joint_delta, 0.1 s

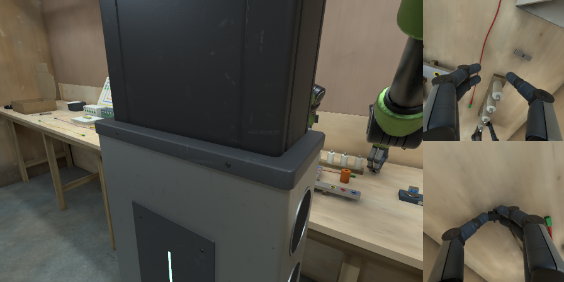R joints -2 37 54 -18 -58 -150, 738 -221 24, -4 1 -100, -92 38 4, 15, tips 0 -17 145, 12 14 146, -12 17 147. L joints -19 30 75 -20 -73 -147, 674 50 82, -4 -1 -100, 97 24 -4, 43, tips 0 30 146, 12 -30 147, -12 -30 147. Torso joints 637. Base. Camera -323 -160 412, 78 54 -32, 57 -82 0

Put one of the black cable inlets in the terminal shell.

R500498531506472489485t500504498i500498499m500495499 B500500500
